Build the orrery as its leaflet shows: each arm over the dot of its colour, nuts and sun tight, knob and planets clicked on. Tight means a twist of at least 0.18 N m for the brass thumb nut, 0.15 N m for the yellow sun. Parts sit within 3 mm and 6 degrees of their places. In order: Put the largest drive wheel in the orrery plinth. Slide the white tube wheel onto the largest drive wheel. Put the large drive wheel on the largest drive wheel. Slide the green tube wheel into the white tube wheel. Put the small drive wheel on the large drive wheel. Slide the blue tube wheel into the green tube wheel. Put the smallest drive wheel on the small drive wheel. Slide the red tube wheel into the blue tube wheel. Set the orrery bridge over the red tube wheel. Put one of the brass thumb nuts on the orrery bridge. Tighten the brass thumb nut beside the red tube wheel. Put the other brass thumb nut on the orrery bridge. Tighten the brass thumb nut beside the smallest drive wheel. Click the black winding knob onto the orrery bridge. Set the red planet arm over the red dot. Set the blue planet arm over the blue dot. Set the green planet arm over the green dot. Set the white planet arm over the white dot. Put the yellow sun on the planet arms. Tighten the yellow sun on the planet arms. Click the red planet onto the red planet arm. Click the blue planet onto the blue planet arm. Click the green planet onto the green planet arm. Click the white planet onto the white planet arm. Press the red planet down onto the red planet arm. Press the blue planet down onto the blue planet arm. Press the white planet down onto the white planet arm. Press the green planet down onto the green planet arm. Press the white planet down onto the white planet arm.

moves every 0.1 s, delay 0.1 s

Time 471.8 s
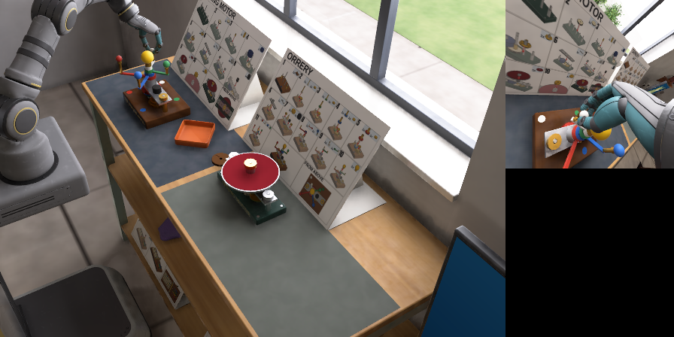C542 R426721630500600500595500470008t513527605i520548605m505548605e385657560

hold
hold
Rt500509497m500496498
Rt500507498i499497499m500496499
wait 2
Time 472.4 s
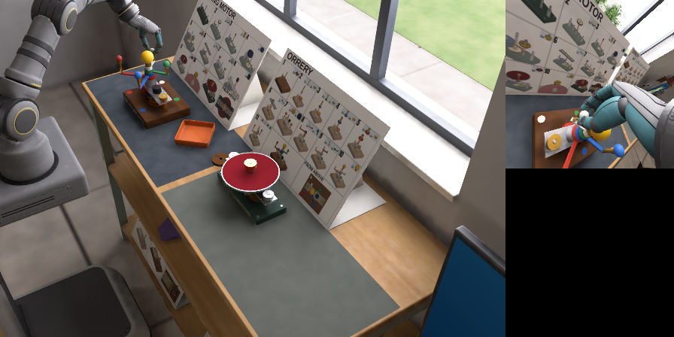C542 R426721630500600500595500470009t513526604i520548605m505548606e385657560

R500502499
R500505498
R500507498
R500507498
